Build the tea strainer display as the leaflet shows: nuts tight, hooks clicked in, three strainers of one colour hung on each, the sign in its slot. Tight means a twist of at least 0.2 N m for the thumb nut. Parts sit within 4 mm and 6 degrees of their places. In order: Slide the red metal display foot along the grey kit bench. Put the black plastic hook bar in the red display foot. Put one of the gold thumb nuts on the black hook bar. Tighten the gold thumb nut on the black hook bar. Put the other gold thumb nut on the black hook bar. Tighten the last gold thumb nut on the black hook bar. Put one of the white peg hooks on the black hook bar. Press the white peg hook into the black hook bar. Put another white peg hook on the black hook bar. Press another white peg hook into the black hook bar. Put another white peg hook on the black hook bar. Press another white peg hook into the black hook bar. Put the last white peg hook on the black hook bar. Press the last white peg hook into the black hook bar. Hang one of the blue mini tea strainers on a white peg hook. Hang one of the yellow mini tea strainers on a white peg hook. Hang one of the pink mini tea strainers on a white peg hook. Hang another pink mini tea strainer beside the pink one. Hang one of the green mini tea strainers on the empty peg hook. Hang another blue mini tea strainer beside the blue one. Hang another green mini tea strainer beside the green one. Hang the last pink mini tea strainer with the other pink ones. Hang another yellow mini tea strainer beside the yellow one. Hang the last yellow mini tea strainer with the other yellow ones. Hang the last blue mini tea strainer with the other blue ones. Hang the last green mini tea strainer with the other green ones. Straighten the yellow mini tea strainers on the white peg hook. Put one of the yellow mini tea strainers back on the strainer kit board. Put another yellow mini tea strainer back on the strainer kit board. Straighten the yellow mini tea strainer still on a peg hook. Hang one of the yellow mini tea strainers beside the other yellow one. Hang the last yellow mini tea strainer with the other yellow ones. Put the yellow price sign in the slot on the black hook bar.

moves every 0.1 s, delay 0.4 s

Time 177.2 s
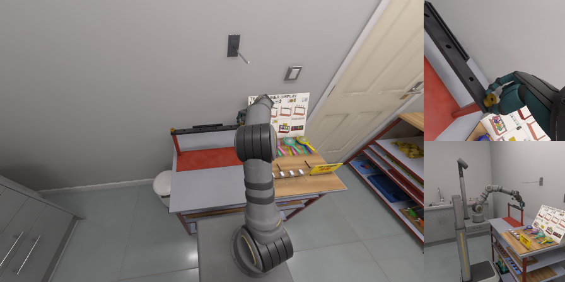C547 R543627399500600500467500594004t501526604i524548605m505536561e527562304 E492547

Rt513511497i495491496
Rt513512497
Rt509510498i499492497
Rt508502499i499499499
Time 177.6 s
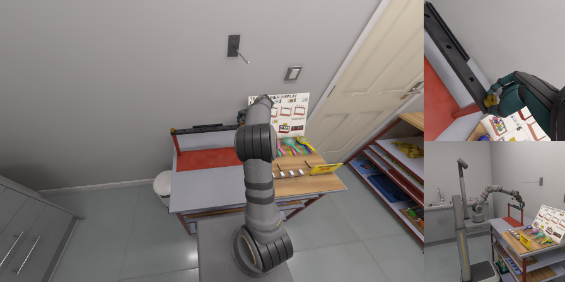C547 R542627399500600500467500594007t502524604i519551605m505536561e527562304 E492547

Rt507496500i499505500
Rt507495500i499506500
Ri499504500
hold
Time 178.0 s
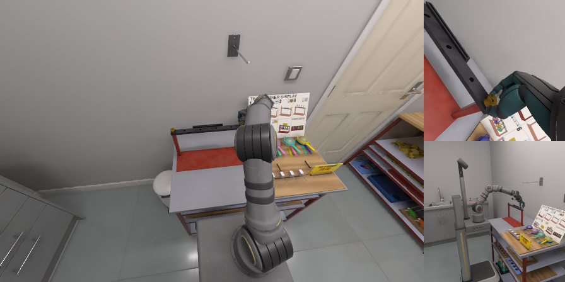C547 R542627399500600500467500594011t506521604i514553605m505536561e527562304 E492547

hold
hold
Rt500501500i500501500
Rt500502501m500500501
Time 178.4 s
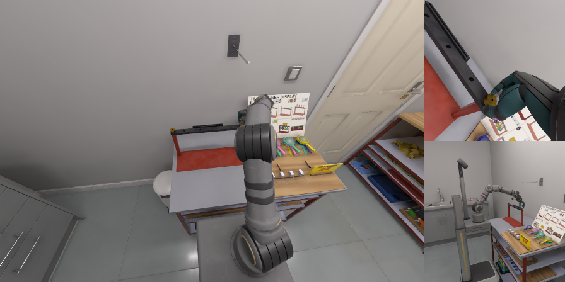C547 R543627399500600500467500594018t512517604i513559605m505536561e527562304 E492547

hold
Rt500501501i500501501
Rt500496501i500506502
Rt500487502i500514502
Rt500478500i500523499
Rt500476498i500523497
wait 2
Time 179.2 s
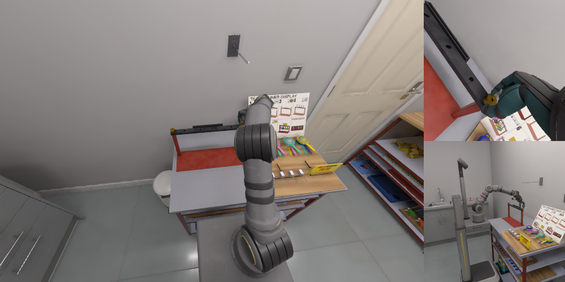C547 R543627399500600500467500594019t513517605i513562606m506536562e527562304 E492547

Rt500496499
hold
hold
R501500500500498500500t500503501i500492501
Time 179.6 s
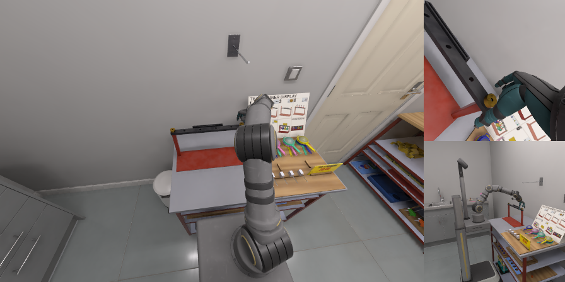C547 R543627399500600500467500594055t513494604i513587604m505536562e527562304 E492547

R501500500500495500500t500508500i500486493
R502500501500492500500t500511496i500484489
R502500501500490500500t500512492i500489487
R502500501499490500500t500511487i500497494
R502500501499492500500t500509493i500498499
